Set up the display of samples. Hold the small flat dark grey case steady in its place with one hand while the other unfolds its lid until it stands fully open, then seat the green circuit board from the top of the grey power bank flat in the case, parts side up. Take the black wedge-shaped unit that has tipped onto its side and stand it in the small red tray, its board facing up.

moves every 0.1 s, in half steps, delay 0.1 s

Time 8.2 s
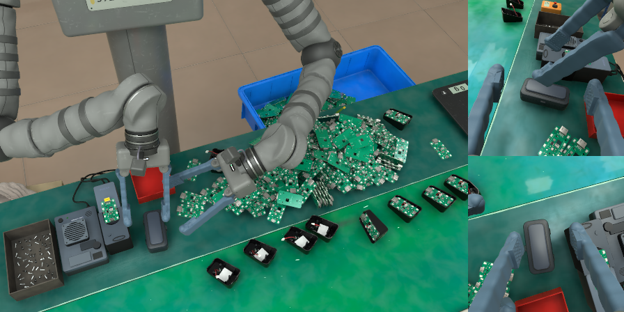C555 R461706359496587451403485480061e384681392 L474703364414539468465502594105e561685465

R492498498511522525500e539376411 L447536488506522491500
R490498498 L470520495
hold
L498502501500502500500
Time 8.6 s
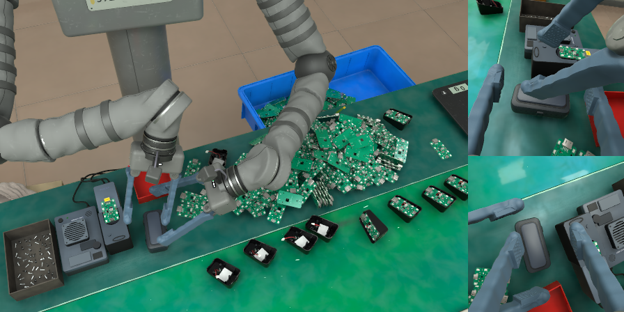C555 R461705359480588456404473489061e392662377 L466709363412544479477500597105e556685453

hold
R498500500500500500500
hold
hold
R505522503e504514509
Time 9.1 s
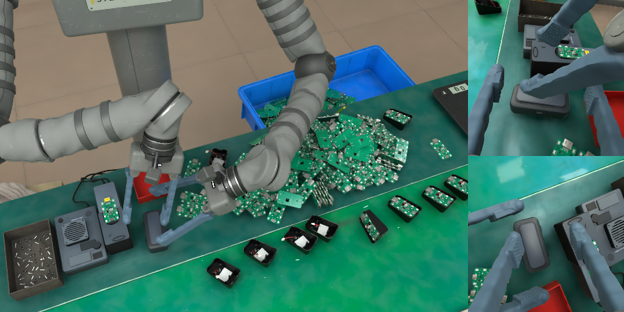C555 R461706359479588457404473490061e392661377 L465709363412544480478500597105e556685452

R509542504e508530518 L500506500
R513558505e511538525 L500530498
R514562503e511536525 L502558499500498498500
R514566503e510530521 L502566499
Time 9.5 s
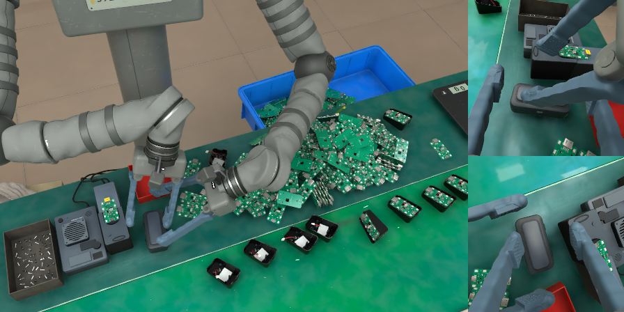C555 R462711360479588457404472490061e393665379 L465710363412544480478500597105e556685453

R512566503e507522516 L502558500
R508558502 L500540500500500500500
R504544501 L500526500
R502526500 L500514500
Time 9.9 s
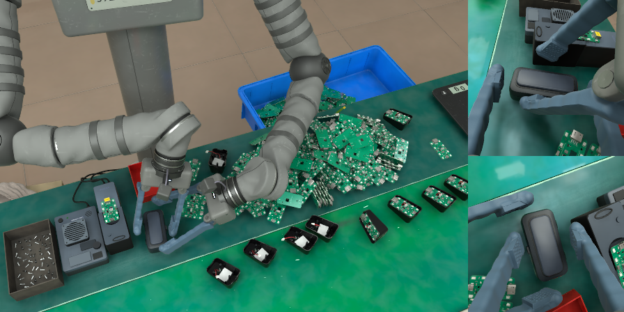C555 R464722360479588457405472490061e394669382 L466720363413544479477500597105e553687454

hold
R500506500500500500500
R500506500500500500476 L500500500500500500484
L500500500
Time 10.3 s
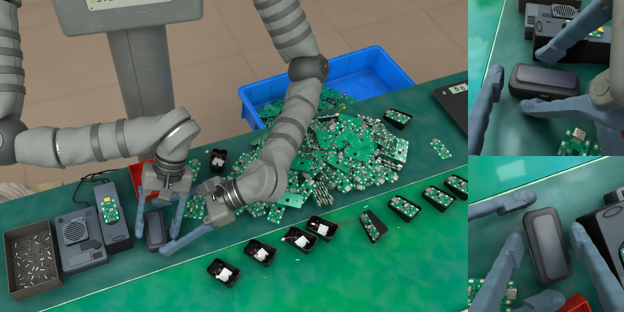C555 R464724360480588457404473489060e394671383 L466722363413544480477500597105e553688454

hold
hold
hold
L500504500
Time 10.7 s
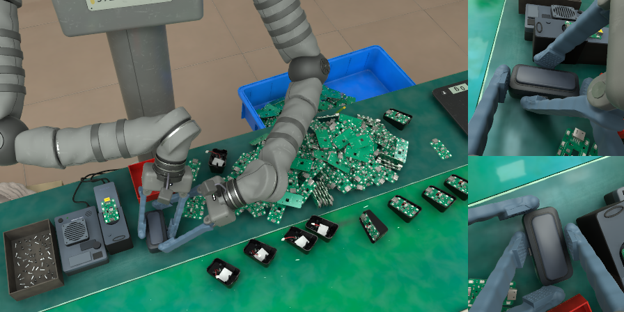C555 R464725360479588456404472490048e394671383 L466721363412544480477500597090e553687454

L500506500
L500510500
L500516500
R500502500501500496500 L500520500
R500502500502500490500 L500524500
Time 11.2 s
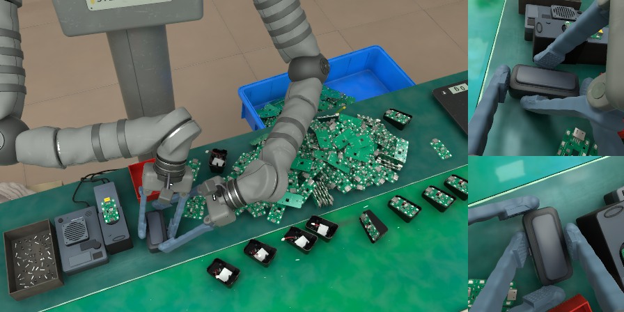C555 R464725360479588456405472490047e394671383 L466721363412543480477500597090e553688454

R500500502504500484500
R500498502505500481500
R500496502505502477500
R500494502506502475510
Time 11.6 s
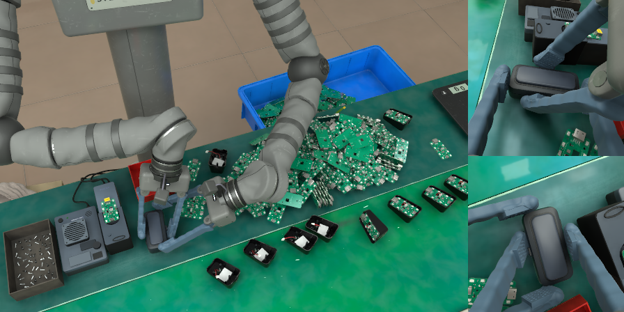C555 R464725360484589457403477489047e392671383 L466721363412543480478500597090e552688454

hold
hold
hold
R498500500500500498500
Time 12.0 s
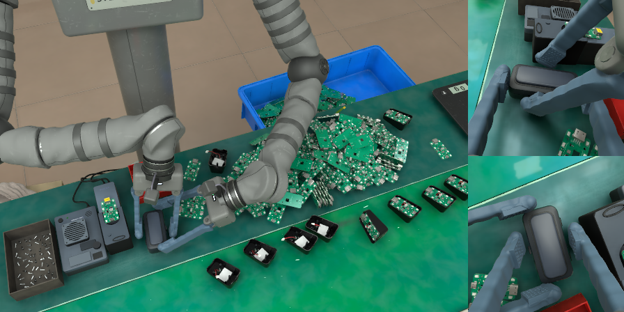C555 R464724360492591459402486489057e387672384 L465721363412543480478500597091e552688454

R495502503499500514500
R490502508494500527496
R494490507489500530500
R495476503486500523494e546466478
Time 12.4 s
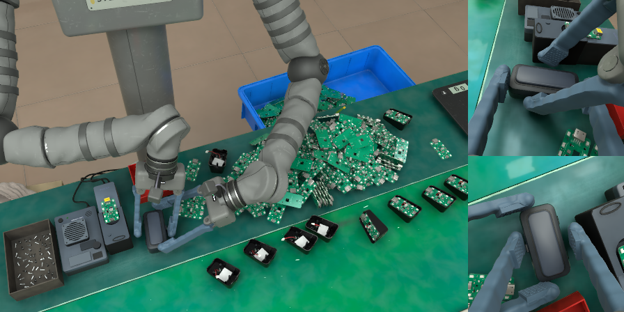C555 R463724361484589458403478489058e389671383 L465721363412543480478500597090e552688454

R490464500481500520500e538442462
R483458494479500518500e532420452
R472460489484500515500e515422454
R464466485e495432462
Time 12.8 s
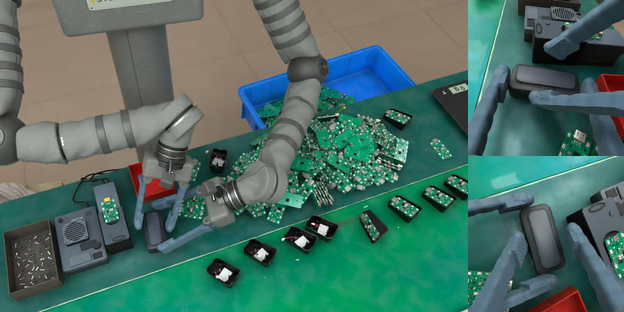C555 R462719362475582449406466492053e397664379 L465721363412542480478500597091e552688454

R461474483497502503500e477444468
R466482488500500498500e471448473
R467488490501500496500e466454478
R467492490501500496500e462468485 L506524501
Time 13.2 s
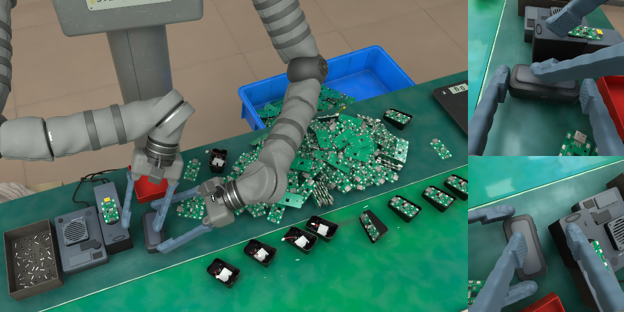C555 R456714360474580447407465493051e394654373 L465721362412542480478500597090e552688454

R471496491501500496500
R473500492
R477500493500500498500
R481500493500500498500
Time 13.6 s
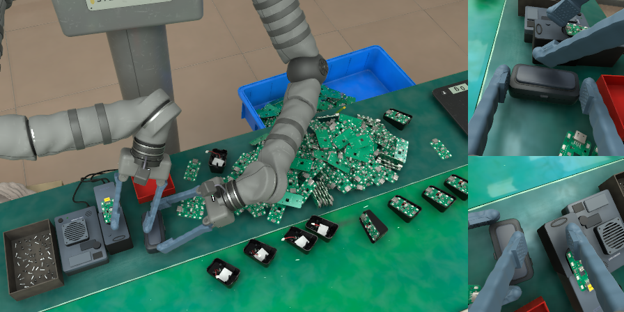C555 R451713358476581447406467493051e388650371 L465721362412542480478500597090e552688454

hold
hold
R498500500
hold
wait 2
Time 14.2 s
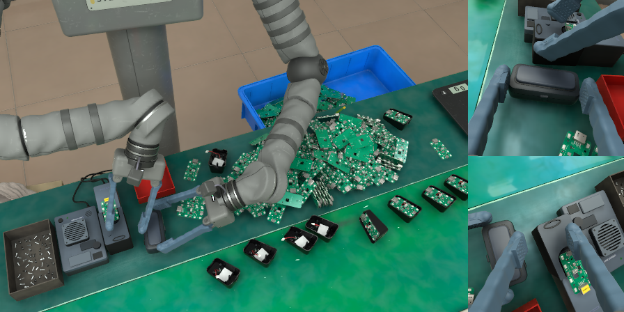C555 R449713358476581447406468493051e385650371 L465721362412542480478500597090e552688454

R518496500505502497509
R536492502509502496500
R552494504512502494500
R554504505514500495500
R554516505514500495500
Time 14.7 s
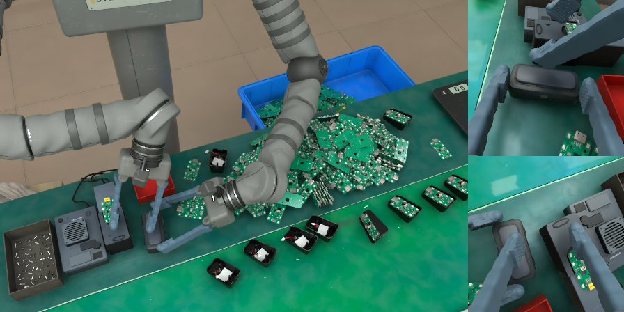C555 R454712358477584450405470492060e388649371 L465721362412542480478500597090e552688454

R548528505513500497500e531532516
R536544504509500498500
R522556503
R510556500
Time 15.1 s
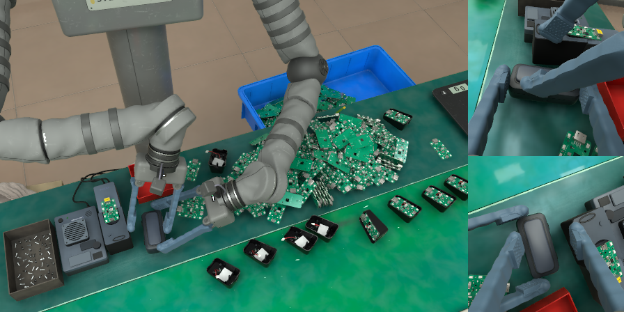C555 R462716359478587457405472491060e394654373 L465721362412542480478500597090e552688454

R504546499
R502528500
hold
hold
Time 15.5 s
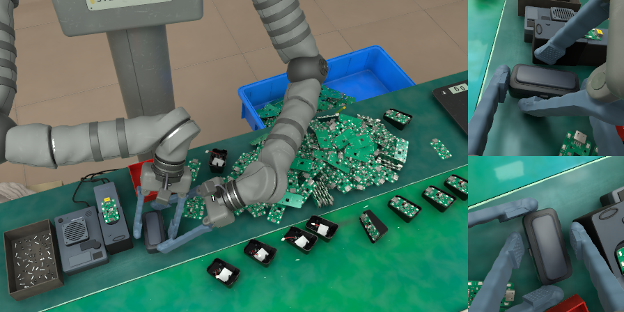C555 R463724359479588457404472490060e395659376 L465721362412542480478500597090e552688454

R500504500500500498476
hold
hold
hold
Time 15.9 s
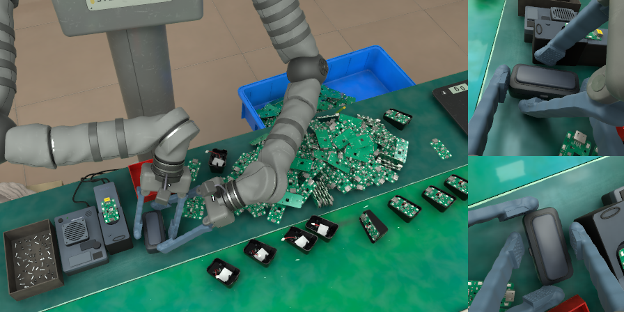C555 R463724360480588457404473490057e394660376 L465721362412542480478500597090e552688454

hold
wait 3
R502500499501500496500
R502500499502500492500
R502498499503500486500
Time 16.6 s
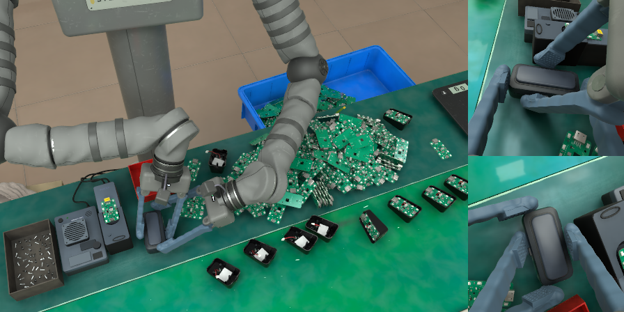C555 R463725360480588457404473490048e394660376 L465721362412542480478500597090e552688454

R502498499505500481500
R502496499506500475500
R502494499506500473500
R502494499
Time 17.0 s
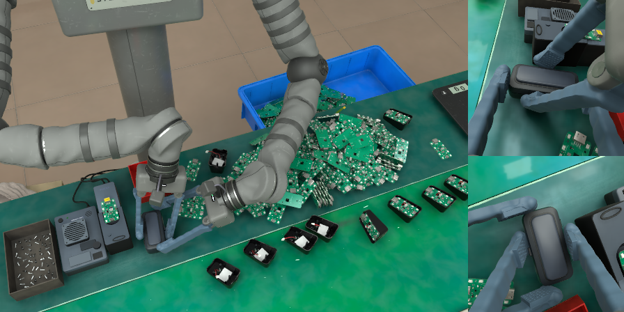C555 R463724359486590459403480489047e391660376 L465721362412542480478500597091e552688453

hold
R502494499500502490500
hold
hold
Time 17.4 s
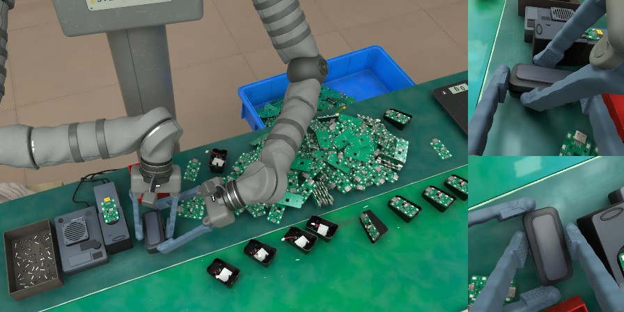C555 R463724359492591460402486489047e386661376 L465721362412542480478500597091e552688454

hold
R500494498501502488500
R500492498503502478500
R500492498504502472500
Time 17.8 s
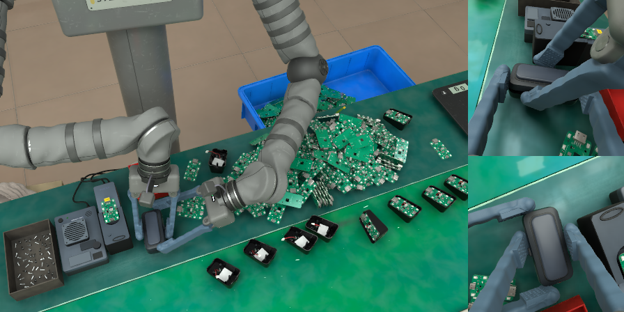C555 R463724359495592461401489488047e384661377 L465721362412542480478500597091e552688453

R499492498505502470511
R500494500505502481500
hold
hold
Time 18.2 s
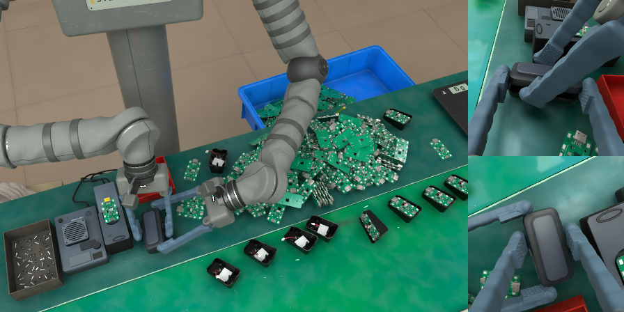C555 R463723359508593464401505489058e375663379 L465721362412542480478500597091e552688453

R498504501500500500500
R498504500
hold
hold
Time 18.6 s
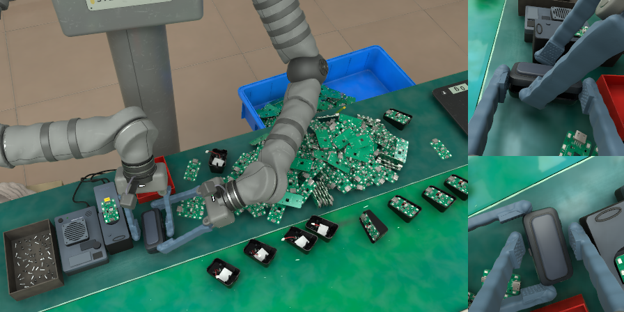C555 R463723359509593464401505489058e374663379 L465721362412542480478500597091e552688454

hold
hold
hold
R500504500
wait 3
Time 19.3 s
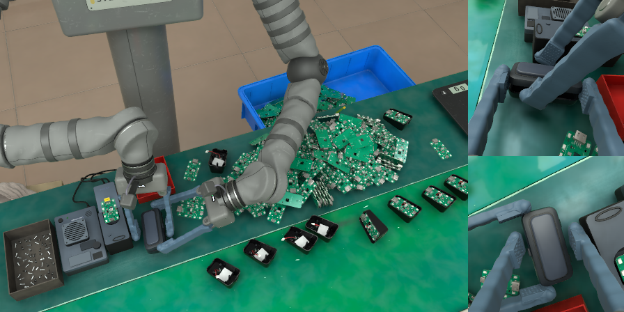C555 R463723359509593464401505489058e374663379 L465721362412542480478500597091e552688453

R500504502495500513500
R497506505491500529500
R496502507487500540500
R493496504485502546494e593488487
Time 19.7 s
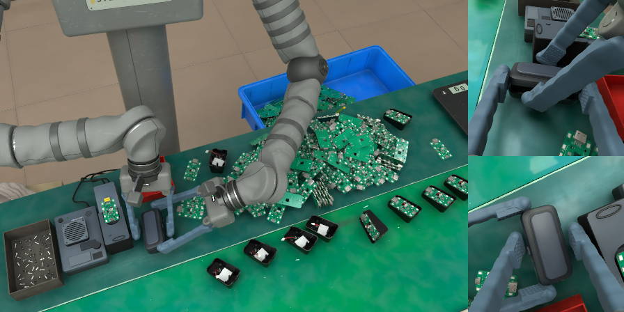C555 R463724360500592461401496489058e378663378 L465721362412542480478500597091e552688453

R493482503483502545500
R494472499484500543500
R493464496482500535500e578442475
R487462493481498526500e556426470
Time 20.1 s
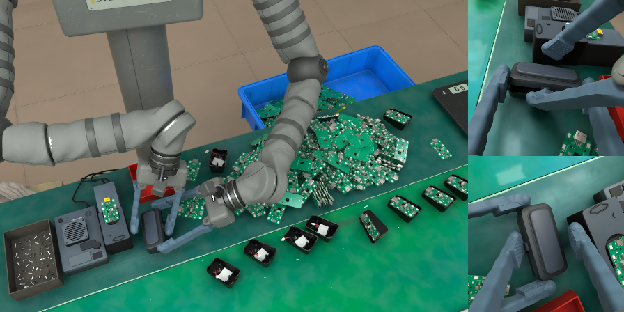C555 R462721361477585453405470491058e393659376 L465721362412542480478500597091e552688453

R476464490487500513500e523428471
R475472492493500504500e498442475
R471480491499500498500e478454480
R469484491501500496500e465468484
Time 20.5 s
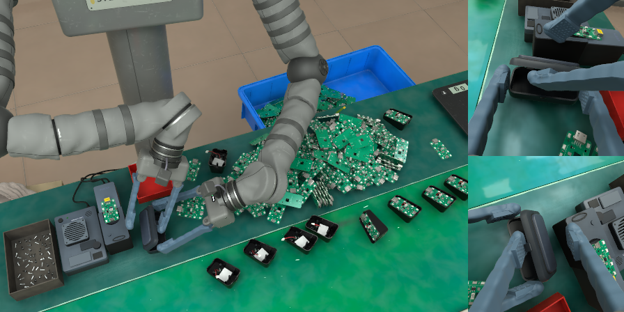C555 R458715360472579446408462493052e399648371 L465721362412542480478500597091e552688453

R467488490501500494500
R465492490501500494500
R469498491501500494500
R473502492501500494500
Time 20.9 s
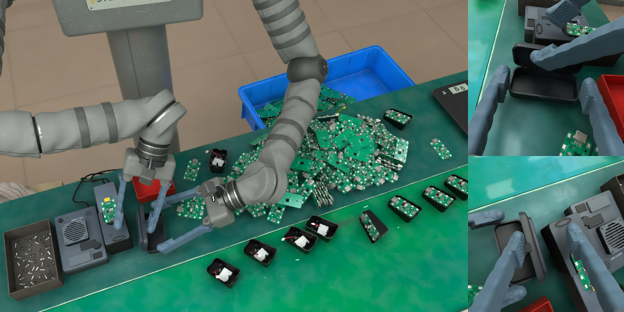C555 R453713358474580446406466493052e392644369 L465721362412542480478500597091e552688453

R479502493
R481500493
R487500495500500498500
R493500496
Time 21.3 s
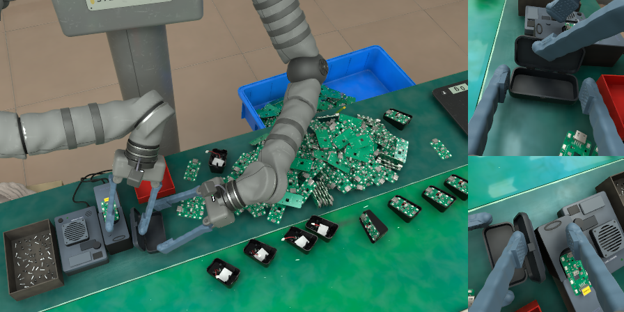C555 R449713357476581447406468493052e386645369 L465721362412542480478500597091e552688453

hold
hold
R504496499 L506514501501498494514
R510488500 L505508503
R512466501504502499500 L505502503
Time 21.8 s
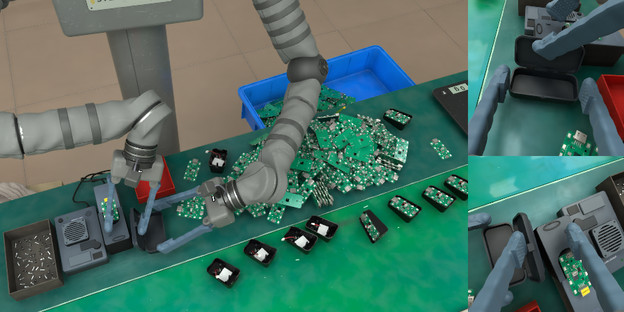C555 R449713357477582447405469493052e385645369 L465721362412542480478500597091e552688453

R508444502511500496524 L506494501
R482428506515498487500 L500466500500500500500
R453426509520494478500e388472503 L500444500
R423442513521492472500e342496525 L500422500
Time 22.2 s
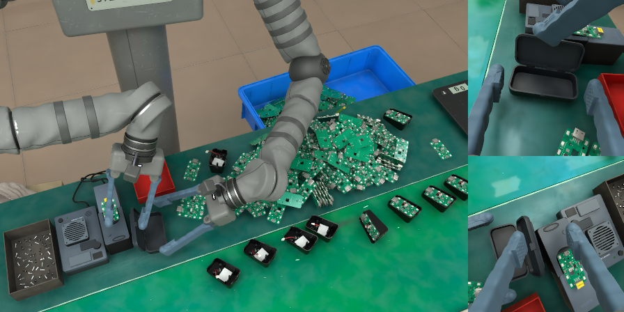C555 R450706358479585451405472491052e384639367 L466720363413544479477500597105e553687454

R412460514519492472500e327512544 L498414500
R432480511513494478500 L499434498e538462480
R462492505 Le549446475
L500488500e559432469
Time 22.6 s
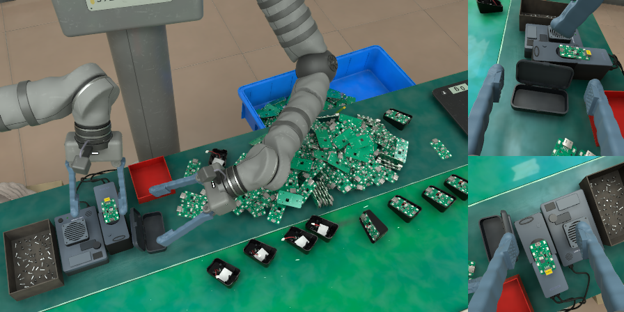C555 R437697360495591460402488485076e358639373 L465708363413545479477500597105e558683452

Le557426468
Le553424465
R500500500 Le546422463
Le540422462
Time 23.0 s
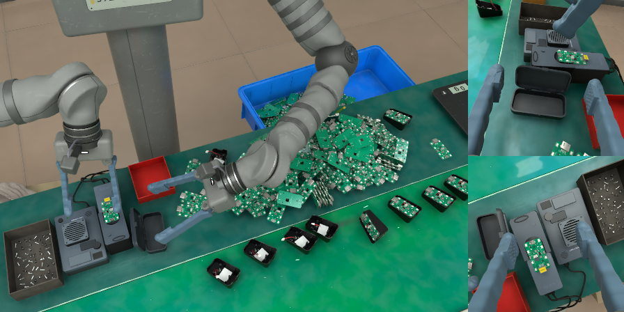C555 R435697360497592461402490484076e355640374 L465706363413544480477500597105e567671446

Le531424462
Le526426461
Le519426461
Le515428462
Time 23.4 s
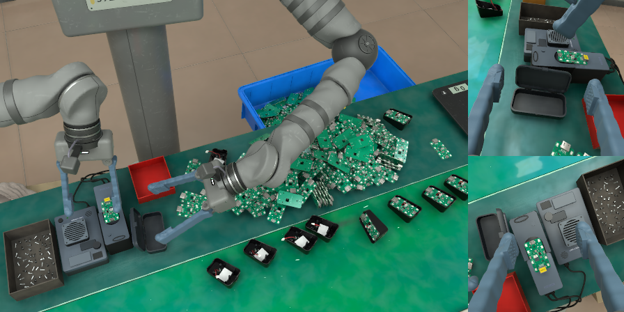C555 R435697360497592461402490484076e355640374 L465706363413544479477500597105e573659440

Le509432463
Le504436464
Le502438466
Le498440465
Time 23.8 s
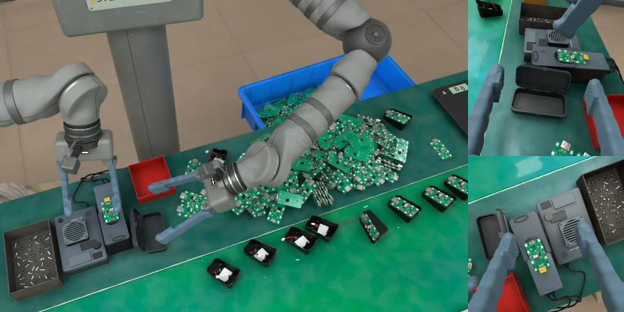C555 R435697360497592461402490484076e355640374 L465706363413544479477500597105e575647434

Le496444466
Le493446468
Le491448469
Le488450471
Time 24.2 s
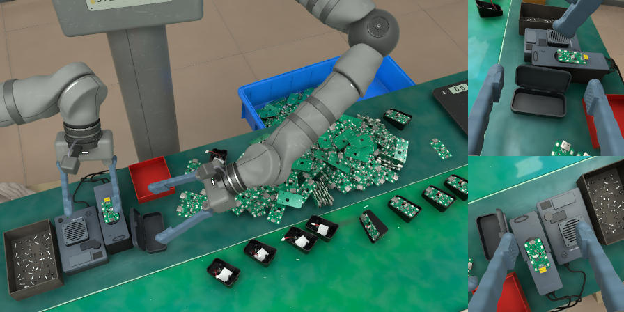C555 R435697360497592461402490484076e355640374 L465706363413544479477500597105e574638428

Le486452470
R487510503503498495500 L515496499500494500460e502460490
R461532507509496486500 L545486502504478501460
R446540510513494480500 L570478506506466501460
